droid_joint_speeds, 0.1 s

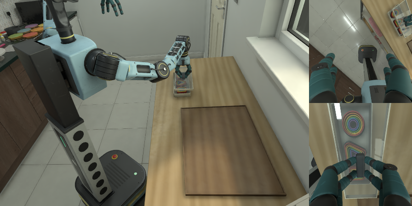R joints 57 12 -30 53 32 -103 68, 608 -216 87, -1 -1 -100, 60 -80 0, 13, tips 19 -14 129, 19 14 130, -19 15 130, -19 -14 130. L joints 155 26 -129 80 -36 101 -52, 437 169 477, 0 0 -100, 0 -100 0, 112, tips 19 66 131, 19 -66 131, -19 -66 131, -19 66 131. Torso joints 685. Base. Camera -335 -932 775, 54 59 -60, 68 -73 -10

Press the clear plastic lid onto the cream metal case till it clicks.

[-0.07, -0.03, -0.02, -0.12, -0.04, 0.17, -0.03, 1.00, 0.000, 0.000, 0.000, 0.000, 0.000, 0.000, 0.000, 0.000, 0.000, 0.000, 0.000, 0.000, 0.00, 0.00, 0.00, 0.00, 0.00, 0.00, 0.00, 0.00, 0.000, 0.000, 0.000, 0.000, 0.000, 0.000, 0.000, 0.000, 0.000, 0.000, 0.000, 0.000, 0.000, 0.000, 0.000, 0.00]
